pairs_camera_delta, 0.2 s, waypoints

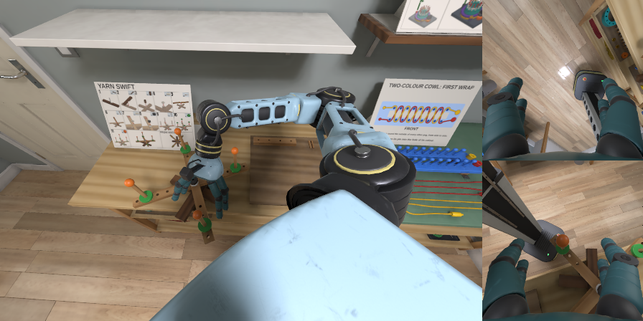R -106 107 428, -21 91 35, -94 -29 20, 111, tips 19 -64 132, 19 64 131, -19 65 131, -19 -64 131. L -594 233 210, 0 58 81, 68 -59 43, 112, tips 19 66 131, 19 -66 131, -19 -66 131, -19 66 131. Base. Head -42 55. Camera 640, 0 -58 -82

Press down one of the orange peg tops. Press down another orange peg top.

R: position x=+10 y=-29 z=+14 rotation rx=+3.0 ry=+3.8 rz=+3.5 grip=+1 thumb thumb_x=+0 thumb_y=-3 thumb_z=+0 index index_x=+0 index_y=+2 index_z=+0 middle middle_x=+0 middle_y=+1 middle_z=+0 ring ring_x=+0 ring_y=-1 ring_z=+0 | L: position x=+38 y=-41 z=+47 rotation rx=+0.5 ry=-3.7 rz=-5.3 | head pan=+0.1 tilt=+0.0
